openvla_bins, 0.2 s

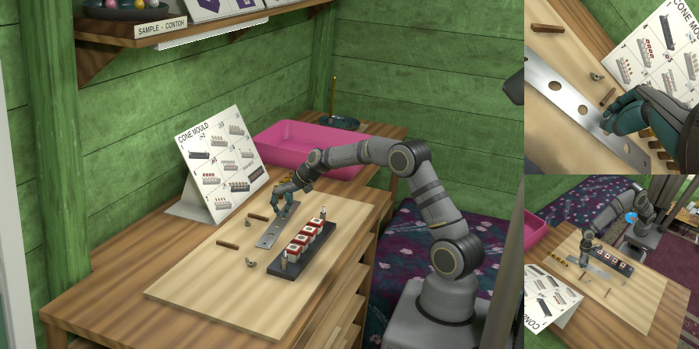R 60 118 1795, -5 92 38, -93 -18 32, 5, tips 13 30 104, 17 48 105, 3 49 105. Base. Camera 854, 5 -92 -39

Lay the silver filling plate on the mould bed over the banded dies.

128 128 128 128 128 128 0 128 130 128 128 125 128 128 126 128 128 128 128
